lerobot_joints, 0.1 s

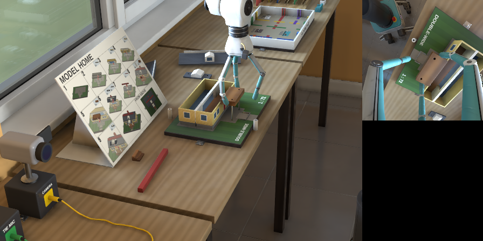R joints 22 87 -55 117 -107 64 -102, 291 -381 889, -3 2 -100, 70 -72 -4, 98, tips 0 -45 199, 54 28 200, -54 28 200. Torso joints 499. Base. Camera 1108 1122 1750, -33 -81 -48, -92 40 -4
{"j1.pos": 22.5, "j2.pos": 86.6, "j3.pos": -54.7, "j4.pos": 116.7, "j5.pos": -106.9, "j6.pos": 63.9, "j7.pos": -101.8, "grip.pos": 56, "thumb_x.pos": 0.0, "thumb_y.pos": -44.7, "thumb_z.pos": 199.2, "index_x.pos": 53.9, "index_y.pos": 27.8, "index_z.pos": 199.7, "middle_x.pos": -54.3, "middle_y.pos": 27.6, "middle_z.pos": 200.1, "t1.pos": 498.6, "forward.pos": 0.0, "left.pos": 0.0, "turn_left.pos": 0.0}

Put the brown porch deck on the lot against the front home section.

{"j1.pos": 22.1, "j2.pos": 86.0, "j3.pos": -55.0, "j4.pos": 116.0, "j5.pos": -107.6, "j6.pos": 63.4, "j7.pos": -101.7, "grip.pos": 48, "thumb_x.pos": 0.0, "thumb_y.pos": -44.9, "thumb_z.pos": 199.2, "index_x.pos": 41.0, "index_y.pos": 25.7, "index_z.pos": 199.7, "middle_x.pos": -41.4, "middle_y.pos": 25.8, "middle_z.pos": 200.0, "t1.pos": 498.6, "forward.pos": 0.0, "left.pos": 0.0, "turn_left.pos": 0.0}
